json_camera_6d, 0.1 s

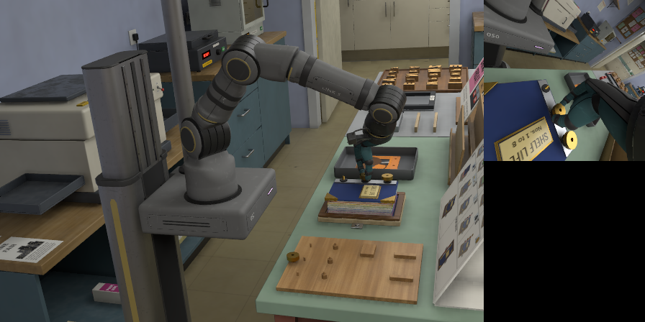R 283 29 1354, 10 94 33, -18 -31 93, 10, tips 12 23 104, 13 54 105, 6 37 58. Base. Camera 588, -10 -94 -34
{"arm": {"position": [0.283, 0.029, 1.354], "rotation": [-0.978, 0.155, -0.137, -0.180, -0.314, 0.932], "gripper": 0.010, "thumb": [0.012, 0.023, 0.104], "index": [0.013, 0.054, 0.105], "middle": [0.006, 0.037, 0.058]}, "base": [0.000, 0.000, 0.000]}

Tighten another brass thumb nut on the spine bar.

{"arm": {"position": [0.283, 0.029, 1.354], "rotation": [-0.880, -0.077, 0.470, 0.465, -0.346, 0.815], "gripper": 0.000, "thumb": [0.014, 0.037, 0.100], "index": [0.015, 0.042, 0.101], "middle": [0.006, 0.037, 0.056]}, "base": [0.000, 0.000, 0.000]}
